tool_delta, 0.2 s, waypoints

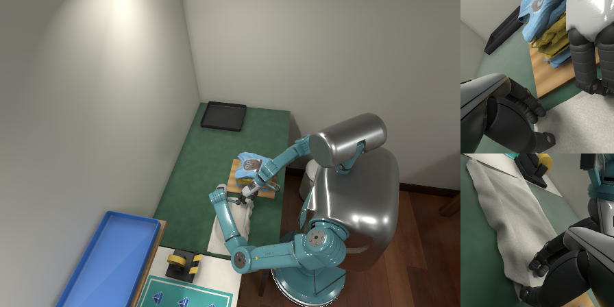R 34 1177 620, -6 100 -2, -93 -6 -36, 26, tips 15 26 124, 21 67 125, 4 68 125. L -94 1179 632, 0 100 -2, 6 -2 -100, 26, tips 15 -26 125, 21 -67 126, 4 -67 125. Base. Camera 1195, -4 78 62, 100 5 0

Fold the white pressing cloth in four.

R500500501500500500499t500500500i500500500m500500500 L500500503500500500500t500499500i500500500m500500500 B500500500
